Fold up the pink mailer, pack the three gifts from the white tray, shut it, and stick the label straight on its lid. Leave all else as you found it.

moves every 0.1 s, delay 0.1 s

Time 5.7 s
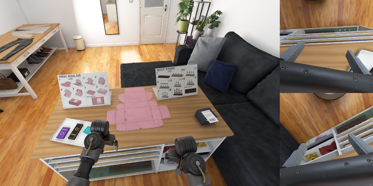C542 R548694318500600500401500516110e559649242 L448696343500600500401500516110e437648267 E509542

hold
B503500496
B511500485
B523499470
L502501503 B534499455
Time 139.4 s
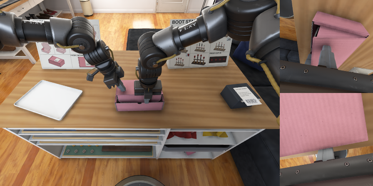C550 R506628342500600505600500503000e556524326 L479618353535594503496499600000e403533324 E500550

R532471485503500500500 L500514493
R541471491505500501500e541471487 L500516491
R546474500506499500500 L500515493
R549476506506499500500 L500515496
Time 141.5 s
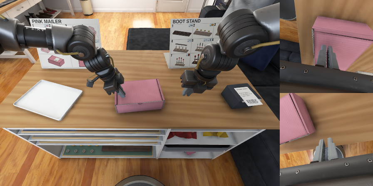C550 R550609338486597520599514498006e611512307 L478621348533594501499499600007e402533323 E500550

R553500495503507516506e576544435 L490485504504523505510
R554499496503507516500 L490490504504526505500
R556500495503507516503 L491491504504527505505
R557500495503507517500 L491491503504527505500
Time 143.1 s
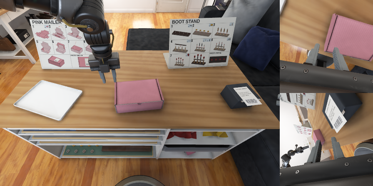C550 R643609330427542554536591479027e657558237 L464604354500600501599500513036e419508318 E500550

R521505498503503508503
R509502498e500498500
Re500496499
hold
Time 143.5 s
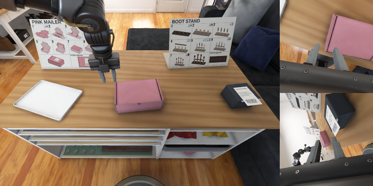C550 R650611330425533557527594481030e657557238 L464605354499600500599501512036e419508319 E500550

R499500500
hold
Re500496502 Le500500499
hold
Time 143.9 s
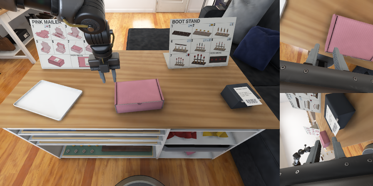C550 R650611330425533558527594481030e657557238 L464605354499600500599501512036e419508318 E500550

hold
hold
hold
hold
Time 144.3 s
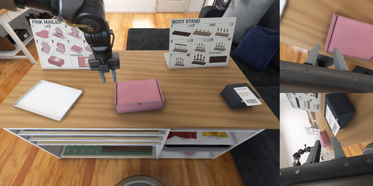C550 R650611330425533557527594481030e657556238 L464605354499600500599501512036e419508318 E500550

Re501498501
hold
hold
Re501500501
Re501500501
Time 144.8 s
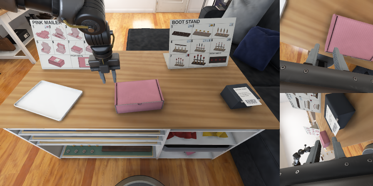C550 R650612330425533558527594481030e657556238 L464605354499600500599501512036e419508319 E500550

Re500500502
Re501500501
Re501500501
Re500500502
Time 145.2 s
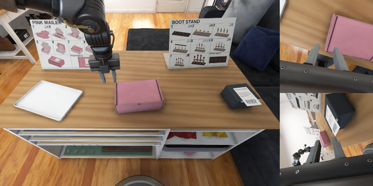C550 R650612330425533557527594481030e657556239 L464605354499600500599501512036e419508319 E500550

Re501500501
R500501500500500501500e500501502
R501510502503500505500e497520521
R502521504506500510500e495549520
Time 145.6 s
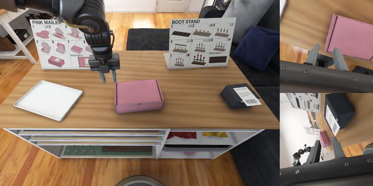C550 R650612330425533557527594481030e657556239 L464605354499600500599501512036e419508319 E500550

R499535501509500514500
R498545499511501517500
R500554492511503518500
R506549484508505515500
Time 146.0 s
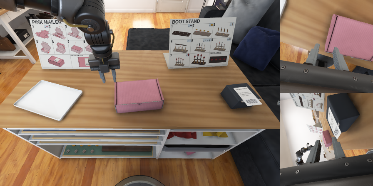C550 R648614335421523556520597488030e656567248 L464605354499600500599501512036e419508318 E500550

hold
hold
hold
hold
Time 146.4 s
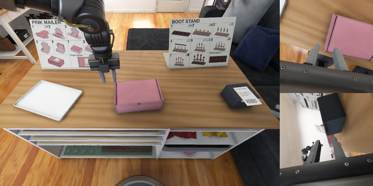C550 R650627331421509561507600494030e649589248 L464604354499600500599501512036e419508319 E500550

hold
R500501502 L500500500
R499500502
L498500500
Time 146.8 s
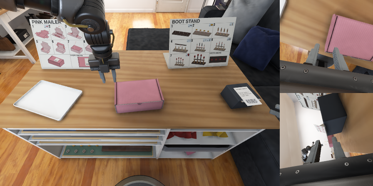C550 R650627332421509561507600494030e649589248 L464605354499600500599501512036e419508318 E500550

hold
hold
R501500499 L501500500
R500500500500500500497
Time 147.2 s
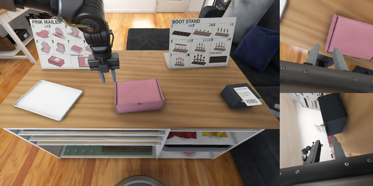C550 R650627332421509561507600494030e650589248 L464605354499600500599501512036e419508318 E500550

R492501506500500500497
R482501513
R477502516500500500496
R478502516500500500493
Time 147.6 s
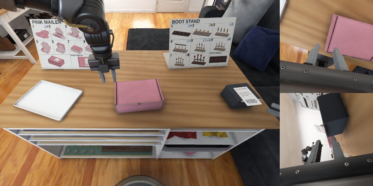C550 R645627335421509561507600494025e650587249 L464605354499600500599501512036e419508318 E500550

R481502514
R484502511
R491501506
hold
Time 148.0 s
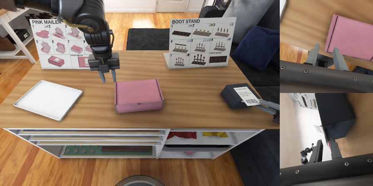C550 R637628341421509561507600494020e651585251 L464605354499600500599501512036e419508318 E500550

R500500500
R500500500500500500480
hold
R499500500
hold
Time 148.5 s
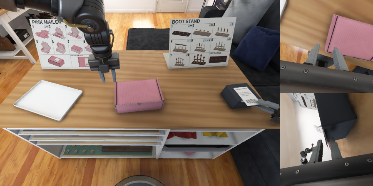C550 R637628341421509561507600494013e651585251 L464605354499600500599501512036e419508318 E500550

hold
hold
R499493501
R499483501
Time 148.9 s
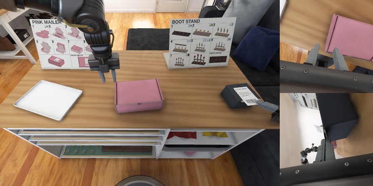C550 R637628341421508561507600495000e651585252 L464605354499600500599501512036e419508319 E500550

R498472502
R497468501
R491466500
R482469501
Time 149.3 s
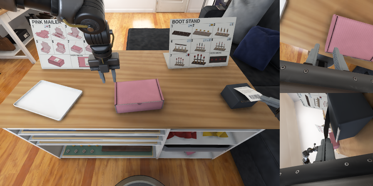C550 R637618342421509561507600494000e654576249 L464605354499600500599501512036e419508318 E500550

R466479502
R452492503
R445499503
R445501503500500499500
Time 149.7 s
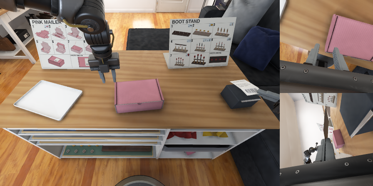C550 R621610343421509561507600494000e656564245 L464605354499600500599501512036e419508319 E500550

R446501503
R445501503
R445501503
R445501503499500499500
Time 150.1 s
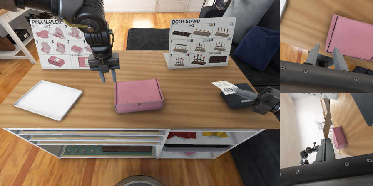C550 R598610344421509561508600494000e656566247 L464605354499600500599501512036e419508319 E500550

R445501503
R445501503
R446501503e493520518
R446500503e491520522 L503500502
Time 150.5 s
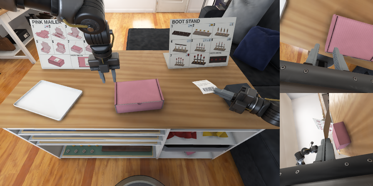C550 R575611346422510561508599494000e654574253 L464605354499600500599501512036e419508319 E500550

R445500504 L516499510
R446501504 L531500520
R446502503 L540500525
R447502503499500500500 L542500526
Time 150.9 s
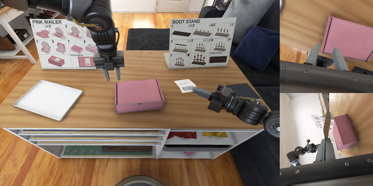C550 R555611347422511561509599494000e650582261 L470605358500600500599500512036e427510320 E500550

R446501503499500499500 L540500525
R444500503 L537499524
R445500503 L524500515
R446501503e465527532 L510500506
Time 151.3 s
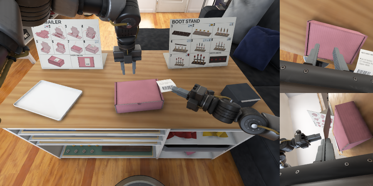C550 R532611349422512561509599493000e639594273 L487605369499600500599501512036e447516322 E500550

R445501503
R447501503
R466500501 L499499500500500499500
R489500500
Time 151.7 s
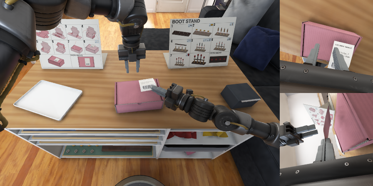C550 R508612350422512561509599493000e622607286 L489604370500600500599500512036e450517322 E500550

hold
hold
hold
hold
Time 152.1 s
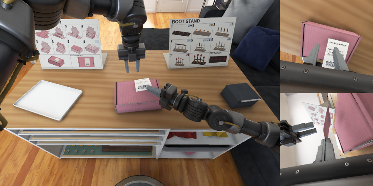C550 R507612350422512561509599493000e621607287 L489604370500600500599500512036e450517322 E500550

hold
R500499498
hold
R500500499
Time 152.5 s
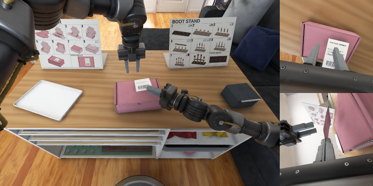C550 R507612350422512561509599493000e621607286 L489604370500600500599500512036e450517322 E500550

hold
hold
hold
R500509500499500498500
R500519500498500497500 L500502500
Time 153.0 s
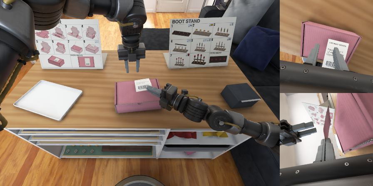C550 R507612350422512561509599493000e621607286 L489604370500600500599500512036e450517322 E500550

R500522500 L506512501
R500520500499501498500 L512522502
R500519500499500498500 L516528502
R501516501498500499500 L516528503e516526505
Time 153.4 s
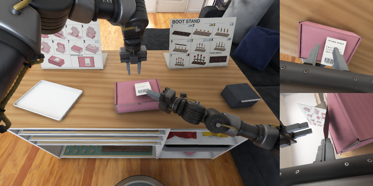C550 R507621350423516561513599490000e620610284 L492610371500600500599500512036e454522323 E500550

R500510500 L516528502e516530505
L515526502e516528503
L509516501e511517501
Le503507501
